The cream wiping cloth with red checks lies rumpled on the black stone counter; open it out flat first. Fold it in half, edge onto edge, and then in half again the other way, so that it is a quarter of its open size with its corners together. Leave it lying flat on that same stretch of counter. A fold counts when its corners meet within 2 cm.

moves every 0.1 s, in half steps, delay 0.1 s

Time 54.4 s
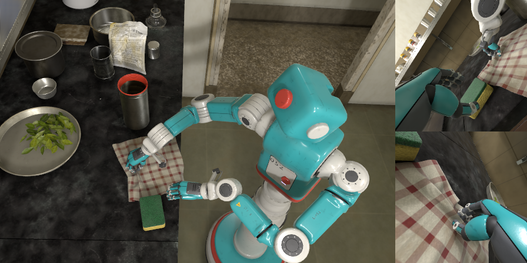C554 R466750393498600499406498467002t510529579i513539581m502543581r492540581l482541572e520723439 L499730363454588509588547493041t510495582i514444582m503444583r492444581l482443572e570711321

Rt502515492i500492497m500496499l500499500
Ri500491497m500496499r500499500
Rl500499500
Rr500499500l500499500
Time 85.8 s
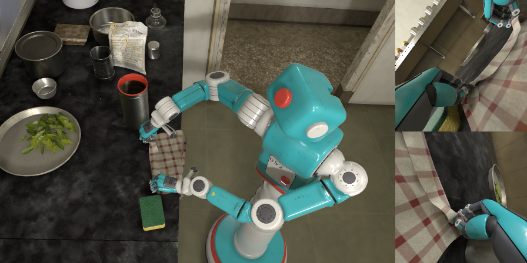C554 R474748421507598519409514461000t510532579i513541583m502538581r492534580l481536572e531712455 L482746379446583516581556484000t512469580i512463582m503466581r491469580l481467572e561717343

hold
hold
hold
hold
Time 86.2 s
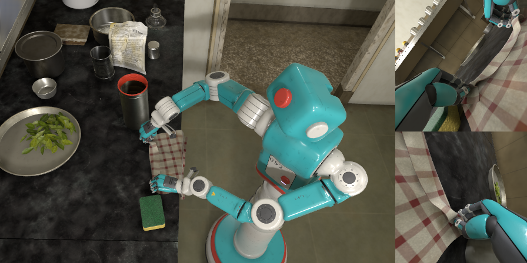C554 R474748421507598519409514461000t510532579i513541583m502538581r492534580l481536572e531712455 L482746379446583516581556484000t512469580i512463582m503466581r491469580l481467572e561717343

R503500501
R503502501t502511494i501488495m501497499r500502500l500501501
Rt501499500i501496498m501502500r500506500l500505501
Rt500487503i500502500m501506501r500508500l500507500
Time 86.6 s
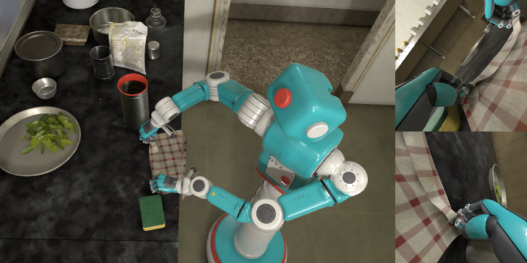C554 R474748421507598519409514461000t511532579i515541583m502538582r492536580l481538573e531713455 L482746379446583516581556484000t512469580i512463582m503466581r491469580l481467572e561717343

Rt499484503i499504500m500507501r500509500l501508500
Rt499484503i500505500m500506501l500506500
Rt499493501i500503500m500502500l500504500
Rt500495500i500504500m500503500r500504500l500505500
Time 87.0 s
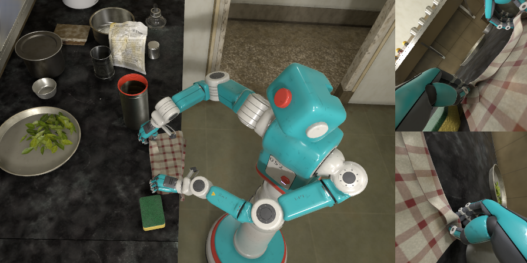C554 R474748421507598519409514461019t510516582i514545582m503545583r492545580l481546572e531713455 L482746379446583516581556484000t512469580i512463582m503466581r491469580l481467572e561717343

R502496499
R503492498t500498500
R503476498m500501500
R506462494498500501500t500505500i500495500m500495500r500495500l500496500
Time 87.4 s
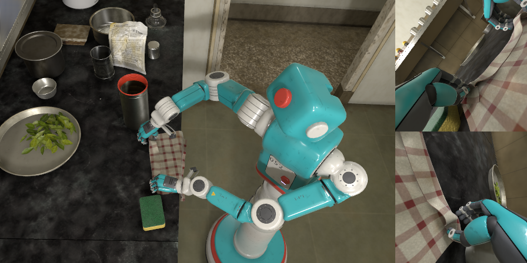C554 R474746421507598519409514461024t510514582i514548583m503547583r492548580l482550572e530712455 L482746379446583516581556484000t512469580i512463582m503466581r491469580l481467572e561717343

R514460485495498503500i500495500m500495500
R524468474488496507500t500505500m500495500r500495500
R536480462482492513500t500501500i500499500m500499500r500497500l500496500
R545490454477488516500t501506498i500497499m500499499r500497500l500496500
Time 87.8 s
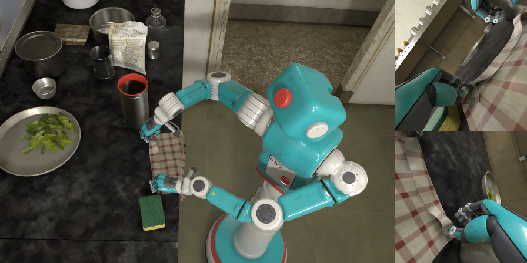C554 R478740415501599511410506457014t510519582i514543583m503542583r492542580l481545573e533714455 L482746379446583516581556484000t512469580i512463582m503466581r491469580l481467572e561717343

R548500452475488517500t500503500i500497500m500498500
R545508459477490516500t500506498i500497499m500498499
R535512469482492513500t501513495i500493498m500496499 L503498501
R524510478487494510500t500501500i500499500m500499500
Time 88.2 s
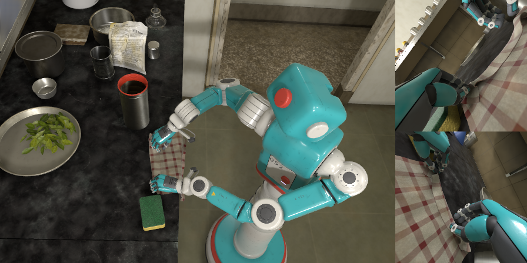C554 R486741406489599495414488451003t510526580i514538582m503540582r492540580l481542573e542720455 L482746379446583516581556484000t512469580i512463582m503466581r491469580l481467572e561717343

R514504489491496505500t501507498i500496499m500498500
Rt500496502i500501501m500501501
Rt501507497i500496498m500498499
Rt499493503i500503502m500501501
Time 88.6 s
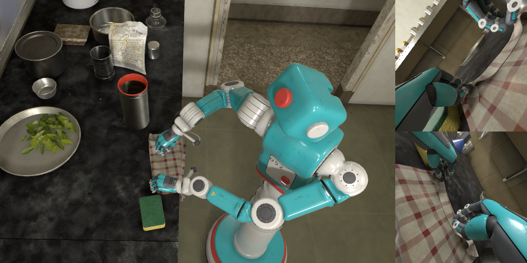C554 R488742405487599491415484450000t511530579i514536581m503539582r492540580l481542572e545721454 L482746379446583516581556484000t512469580i512463582m503466581r491469580l481467572e561717344

R502502499i500503501r500501500
R505516497501498502500m500502501
R507530496500496504500t500496501e509506499
R507532496i500501500e509506499
R504524500
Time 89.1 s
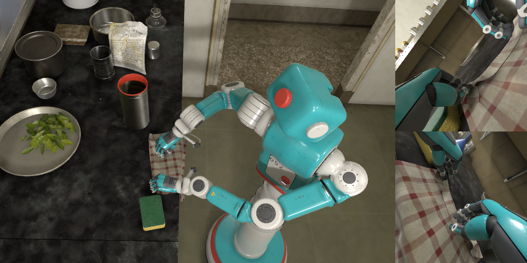C554 R488746404485599491416483449008t510522582i514540583m503540583r492541580l481542572e546722454 L482746379446583516581556484000t512469580i512463582m503466581r491469580l481467572e561717343

R503516501 Lt500487493i501510496m500502499r500498500l500498500
R503510501t500497500i500503500m500503500r500502500l500503500 Lt499501499i502501499m500496501r500493501l500493500
R499504498502500496500 L504500500498504501500t498511501i502495500m500492501r500491500l500491500
R495504496505500492500t500492500i500505500m500505500r500505500l500505500 L503500501499506503500t497512502i502495500m500492501r500492500l500491500
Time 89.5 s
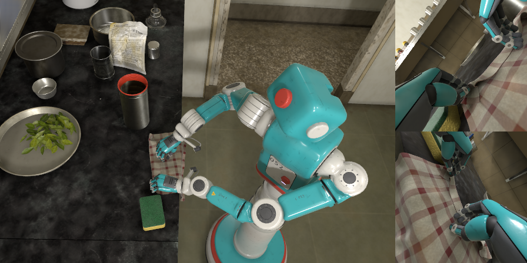C554 R488749404485599491416483449010t510522582i514542583m503542583r492542580l481543573e546723454 L482746379446583516581556484000t512470580i513462583m502464582r491465580l481464572e561717343

R493504497505500492500t500492500 L502498499501508502500t498517502i501491500m500490501r500492500l500490500
R495504496504502495500t501490500i500505500m500505500r500505500l500505500 L502496499501510502500t499509501i500494501m500494501r500493500l500493500
R495504496504502495500t500490500r500504500 L504492500500510504500t500507500i500494500m500494500r500492500l500493500
R495502496502500496500t501488500i500505500m500505500r500505500l500505500 L508484498500510504500
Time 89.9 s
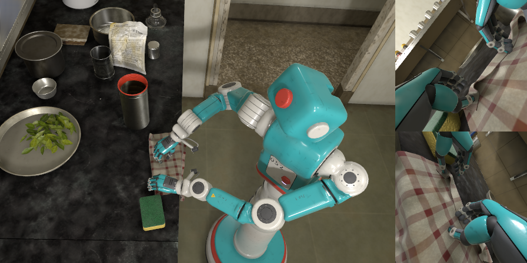C554 R487749403490599495415489449021t509516581i514547583m503547583r491547580l481549573e542722453 L482746379446582519579557479022t510485582i514454583m502454583r491455580l481453572e561716342

R493502497502500496500t501489501i500504500 L514470492502510503500
R488502496t501487501i500506500m500505500r500505500l501505499 L522458487502510503500t500504500i500496500m500496500r500496500l500496500
R481502493501502497500i500504500m500504500 L544454480498502497500t500507500i500493500m500493500r500493500l501495500
R473504490501502497500t500489500i500505500m500506500r500506500l500505500 L564458478496492486500l501495500e526478435
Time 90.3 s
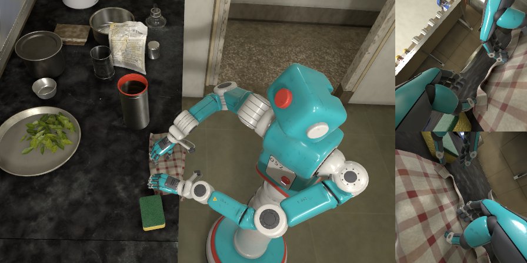C554 R484749402493600496415492449037t511506582i514553583m503552583r491552580l482554572e537722452 L485740377445580524576559474029t510489582i514450583m502450583r491449580l481448573e562712333

R461504489502502499500m500504500 L563468481495490484500l500496499
R452504487502504499500t499495499i500505500m500505500r500506500l500504499 L550478486496492486500
R447502485t498499500l500503499 L528488492i500499500
R444502485500504500500t498499500i500506500m500506500r500505500l500505498 L512494497498498497500l500499500
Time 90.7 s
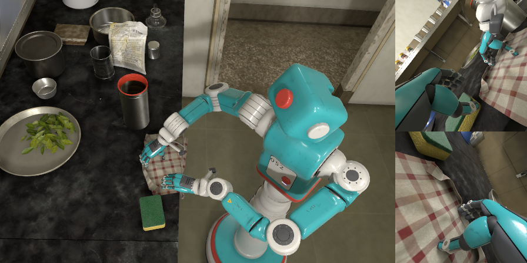C554 R476749400495600498413495450054t511493581i514558583m503557583r491559580l482559572e528720448 L496734372453586518583550478039t510494582i514445583m502445583r491444580l482443572e566709324

R443502483500504500500t498502500i500504500m500506500l500503499
R443502483500504500500t499501501i500506500m500509500r500505500l500504498 L503498501500500500500
R442500486500504500500t500502501i500505500m500509500
R442500486500504500500t500500501i500507499m500511499r500505500l500504498
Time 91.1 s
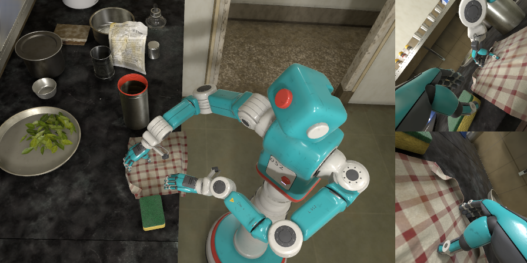C554 R463750396496600498412496453062t509492581i514564583m503563583r491564580l482564570e518717442 L497733372453587517584550478040t510494582i514444583m502445583r491444580l482442572e566708324

R447500485500504500500i500506498m500509499
R452500487500504500500t501500500i500506498m500508499r500504500l500504498
R462500491m500501500l500502499
R472498492t501503501i500501500m500497501
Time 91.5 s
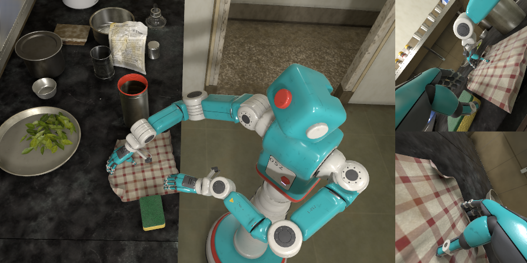C554 R452750393497600499411496455064t510489580i514571581m503574582r491569581l482568568e512717433 L497734372453587517584550478040t510494582i514444583m502445583r491444580l482442572e566708324

R487498494501502502500i500498501
R499496498t500505502
R504476502
R508456505498502501500t500510502i500494501m500494500r500495500l500497502
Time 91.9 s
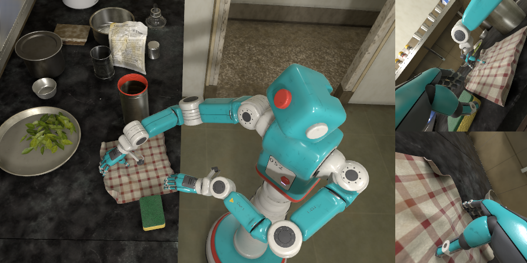C554 R449749392497600499410497456064t510491581i514570582m503570583r491570580l482568568e510717432 L497734372453587517584550478040t510494582i514444583m502445583r491444580l482442572e567708324

R529446513498504501500i500492501
R549448524498506501500m500495500
R555458525499506503500t500503500i500496500m500495500r500496500l500497502
R546468521499506503500t500509500i500496500m500497500r500496500l500496502
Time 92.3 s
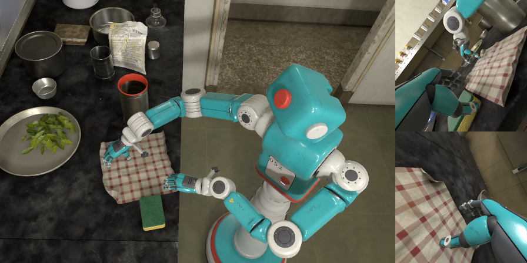C554 R455739396496600498409495459054t510500582i514562583m503564583r491565580l481565569e513712441 L497733372453587517584550478040t510494582i514444583m502445583r491444580l482442572e567708324

R528482511t500501500i500499500m500497500l500497501
R512494504t500508500i500495500m500497500
Rt500496499i500501500m500499500
hold
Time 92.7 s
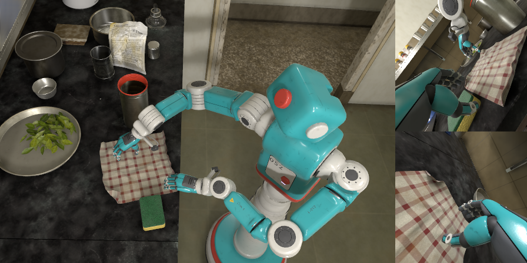C554 R459736398495600498408495461044t510506583i514558583m503560583r491561580l482560572e515712443 L497734372453587517584550478040t510494582i514444583m502445583r491444580l482442572e567708324

hold
Rt500498500
hold
R504498502 L505500501
hold
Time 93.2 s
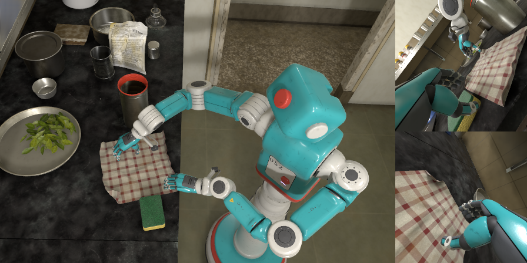C554 R459736398495600498408495461050t510501582i514561583m503561583r491561580l482560572e515712443 L497733372453587517584550478040t510494582i514444583m502445583r491444580l482442572e567708324

R505500501
hold
hold
R503500489500492500500t500512500i500488500m500488500r500489500l500489501
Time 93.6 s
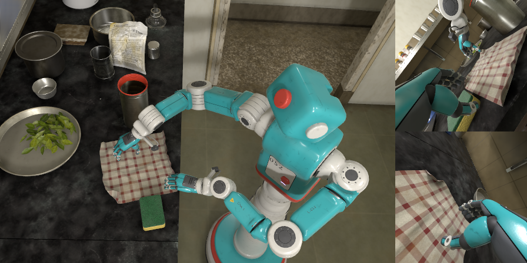C554 R459736398495600498408495461050t510501582i514561583m503561583r491561580l482560572e515712443 L497734372453587517584550478040t510494582i514444583m502445583r491444580l482442572e567709324

R502504476500484500500
R502508461498476501500t500511500i500489500m500488500r500489500l500489500
R501512451498470501500t500510500i500489500m500489500r500488500l500492499
R499514444498468501500t500509500i500494500m500495500r500495500l500497499
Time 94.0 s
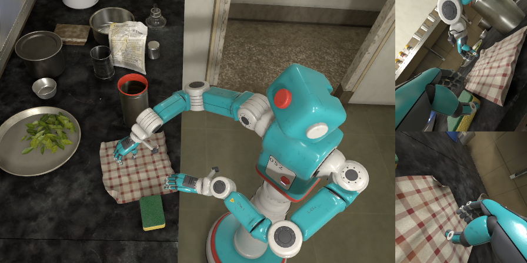C554 R459738391495600497414494449026t510513582i514548583m503548583r491550581l482548572e512711440 L497734372453587517584550478040t510494582i514444583m502445583r491444580l482442572e567709324

R499514444498466501500t500504500i500494500m500495500r500494500l500495500
R501516448498468501500t500503500i500498500m500499500
R501520455498474501500t501506498i500494499m500496499r500497500
R502528473498484501500t500501500i500498500m500499500l500499500
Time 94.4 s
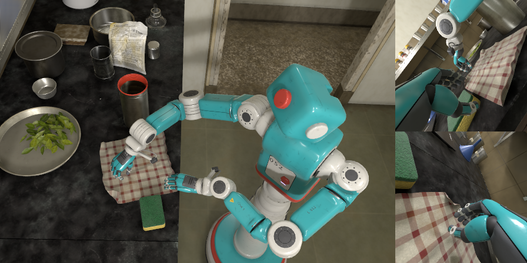C554 R458742380495600495429493430013t510519582i514542583m503542583r491542581l482543572e509715431 L497734372453587517584550478040t510494582i514444583m502445583r491444580l482442572e567709324

R503538489t500501500i500500499m500499500
R504534500500498500500i500502500
R504526500t500497500i500504500m500503500r500502500l500503500
R502512499502500499500
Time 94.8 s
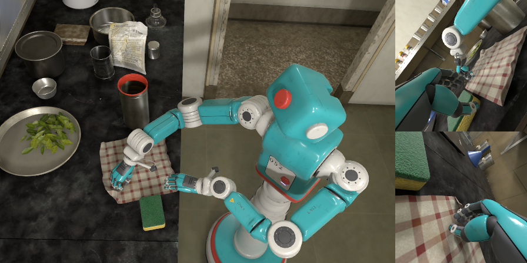C554 R457749377496600494432493427010t510521582i514541582m503541583r491542581l482542572e510718429 L497734372453587517584550478040t510494582i514444583m502445583r491444580l482442572e567709324

R501504497503500498500t500495500i500505500m500505500r500505500l500505500
R498504497t500494501
R497504495502500499500t500491501i500505500m500505500r500505500l500505500
R498504497502500499500t500492501
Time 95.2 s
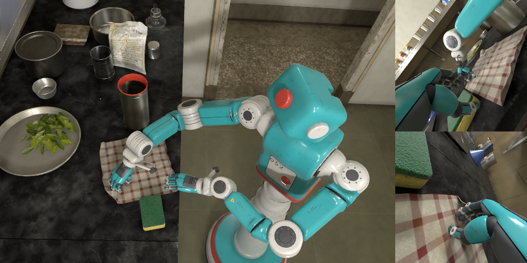C554 R457749376497600496433495426019t510517582i514546583m503546583r491546581l482547572e509718427 L497734372453587517584550478040t510494582i514444583m502445583r491444580l482442572e567708324

R500504496502500499500t500490500i500505500m500505500r500505500l500505500
R500504496t500490500
R499504498502502499500t501488500i500505500m500505500r500505500l500505500
R499504498t501489500
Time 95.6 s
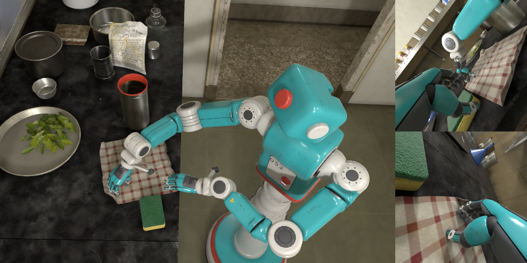C554 R456749375498600497433496426030t510511581i514551583m503551583r491551581l481553572e508718425 L497734372453587517584550478040t510494582i514444583m502445583r491444580l482442572e566708324

R501504497t501487500i500505500m500505500r500505500l500505500
R501504497500500500500t501489499l501502500
R501504497t501488499i500505500m500505500r500505500l501502500
R501504497500500500500t501491499l500503499
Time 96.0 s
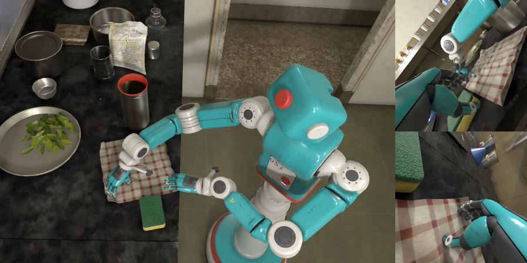C554 R455749374498600498432497427045t510501581i514556583m503556583r491556581l482557572e508718423 L497734372453587517584550478040t510494582i514444583m502445583r491444580l482442572e566709324

R501502497t501491499i500505500m500507500r500505499l500505498
R500502496500500500500m500508500
R500502496t501492499i500506500m500512500r501505500l500505498
R500502496t500495499i500506500m500512500
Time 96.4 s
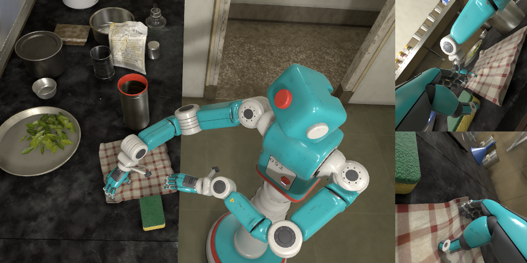C554 R454750374498600498432497426056t510494581i514560583m503558582r491562580l482560571e507718422 L497734373453587517584550478040t510494582i514444583m502445583r491444580l482442572e567709324

R500502496t500495498i500508499m500514499r500505500l499506497
R501502497502500499500m500513499
R499502498t501494498i500506498m500515498r500505500l500504498
R498502497t501496499i500502500m500512499l500504498
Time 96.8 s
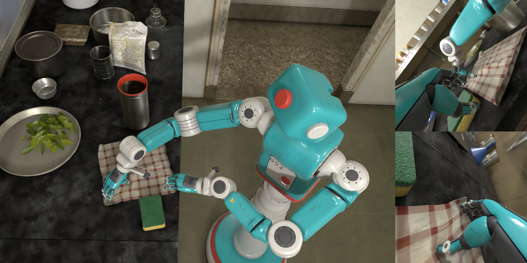C554 R453750373499600499433498426064t510490580i514569582m503570582r492567580l482565570e507718420 L497734372453587517584550478040t510494582i514444583m502445583r491444580l482442572e567709324

R500500496t500500501
Rt500503501m499503500
Rt500504501i500498501m499501500
Rt500505502i500498501m499498501
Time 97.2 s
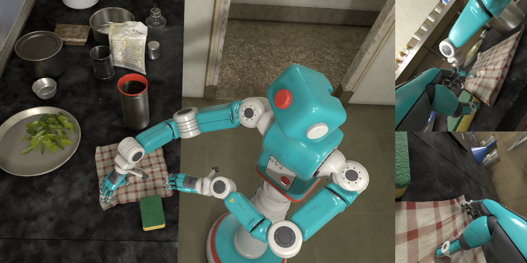C554 R453750372499600499432498426064t510489580i514571582m503578581r492570580l482569568e506718419 L497734372453587517584550478040t510494582i514444583m502445583r491444580l482442572e567709324

Rt500505502m500497501
Rt500505502i500498501m500496501
R504496502t500505502m500495501
R504480502m500494501
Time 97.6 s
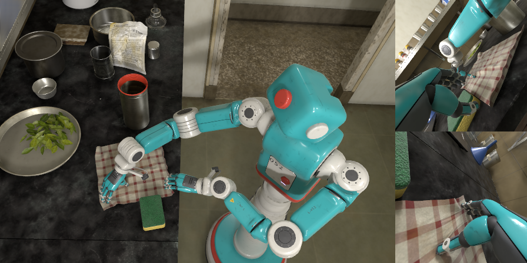C554 R453750372499600499432498426064t510491581i514570582m502575582r492570580l482569568e506718419 L497734372453587517584550478040t510494582i514444583m502445583r491444580l482442572e567709324

R503462505500502500500t500507502i500495501m500490501r500495500l500496502
R505454520498508501500t500506500m500493500
R508456540498516501500t500504500i500495500
R511462561498524501500i500496499m500496499r500496500
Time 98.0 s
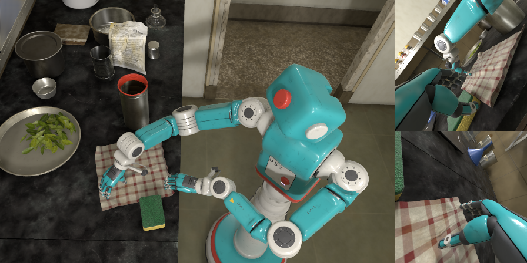C554 R453743375499600498430498429056t510499583i514564583m502565583r492566580l482565569e506715424 L497734372453587517584550478040t510494582i514444583m502445583r491444580l482442572e567709324

R512468570498528501500t500499500i500501500m500499500r500496500l500497502
R511474561499526503500t500511500i500496500m500496500
R509482541501518502500t500501500i500499500m500499500
R506490522500510500500t500509500i500493500m500497500
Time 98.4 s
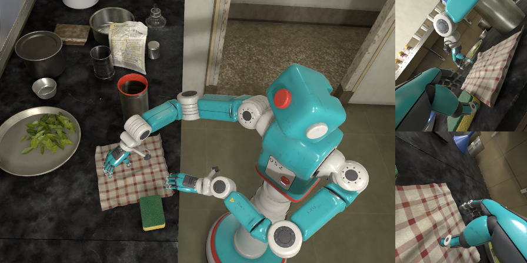C554 R454737387497600498418496443048t510504583i514561583m502562583r492562580l482562571e509711435 L497734373453587517584550478040t510494582i514444583m502445583r491444580l482442572e567709324

Rt500496499i500501500m500499500
hold
hold
R496500512501506502500t500505500i500495500m500494500r500495500l500494501
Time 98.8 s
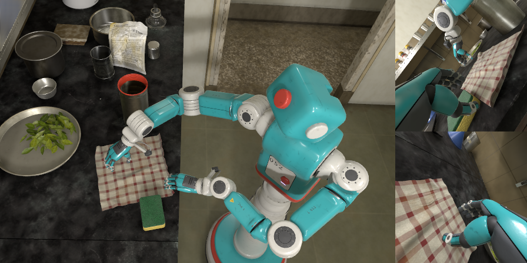C554 R454736389497600498416497445048t510503582i514560583m502561583r492562580l482562571e509710436 L497734372453587517584550478040t510494582i514444583m502445583r491444580l482442572e567709324

R485504525504516502500t500513500i500489500m500488500r500488500l500485501
R474508539507526503500m500488500
R468510547508530505500t500511500i500489500m500488500r500488500l500491500
R464510552509534506500t500503500i500498500m500499500r500494500l500498500
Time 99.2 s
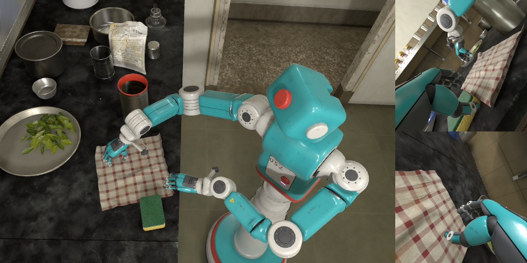C554 R450737395496600502410497457027t510513582i514551583m502550583r492551580l482548572e509710436 L497734372453587517584550478040t510494582i514444583m502445583r491444580l482442572e567709324

R464510552510536505500t501511497i500493498m500497499r500495500l500498500
R465510550509534504500t500503499i500496499m500499500
R465512547508530505500t501511497i500491498m500495499
R468524536505520504500t499499500i500501500m501500500
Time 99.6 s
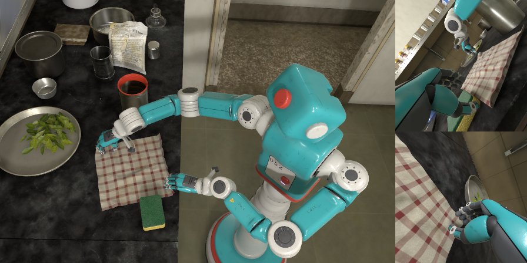C554 R441740406494599509402496481014t511521581i514544582m502546582r492545581l482546572e508711433 L497734372453587517584550478040t510494582i514444583m502445583r491444580l482442572e567709324

R474534523t500508498i500497499m500498499
R480530514501502502500t499494502i500503501m500500501
R486522511
R489518509
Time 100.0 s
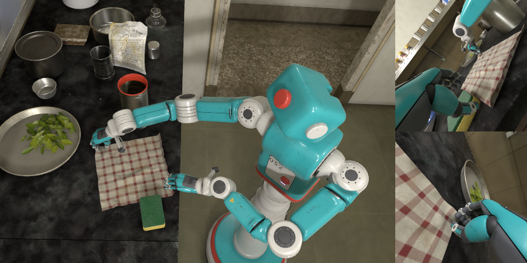C554 R435746411493599511401495487010t510523581i514542582m503544582r492544581l482545572e506712427 L497734372453587517584550478040t510494582i514444583m502445583r491444580l482442572e567709324

R491516505
R498508504
Rt500499500
hold
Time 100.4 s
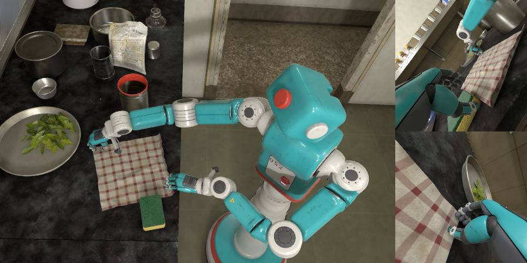C554 R432749412493599511401495487016t510518582i514544582m503544583r492544581l482545572e505712424 L497734372453587517584550478040t510494582i514444583m502445583r491444580l482442572e567709324

R504498500
R506480499
R509462499500498500500t500504500i500496500m500496499r500496500l500496500
R524458497500492500500t501508498i500497499m500497499r500494500l500494500
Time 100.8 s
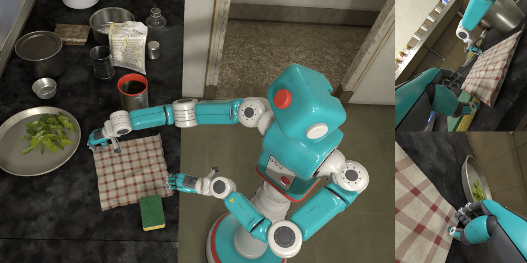C554 R432747412493599511401495487016t510518582i514544582m503544583r492544581l482545572e505711425 L497734372453587517584550478040t510494582i514444583m502445583r491444580l482442572e567709324

R541464491499486498500t502517494i500492498m500495498
R559474485496476498500t500503499i500499500m500499500r500495500l500496500
R573482482496470498500t500507498i500496499m500498500r500499500l500499500
R580486477497466495500t499495503i500502501m500501501r500502500l500502500
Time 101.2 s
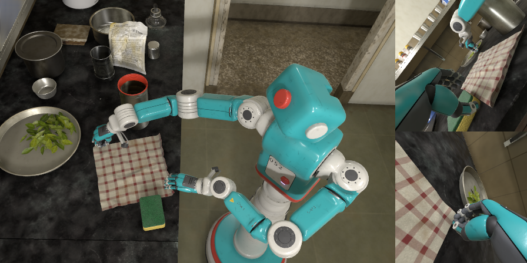C554 R441741409493599509404496474001t511529579i514539582m503540582r492538581l481539572e510709438 L497734372453587517584550478040t510494582i514444583m502445583r491444580l482442572e567709324

R582488476497464495500t500505498i500496499m500498499
R582490476497464495500t500498501i500501500m500499500
R581490479497466495500t500494502i500502501m500500501
R575492485497466495500m500501501
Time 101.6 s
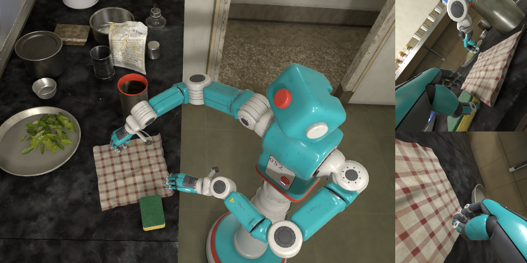C554 R457738404494600505413498450000t510529580i514538581m503539582r492540581l481541572e517708447 L497734372453587517584550478040t510494582i514444583m502445583r491444580l482442572e567709324

R568496489498466497500
R563502492496466498500
R559504493495466496500
R557502494497466495500
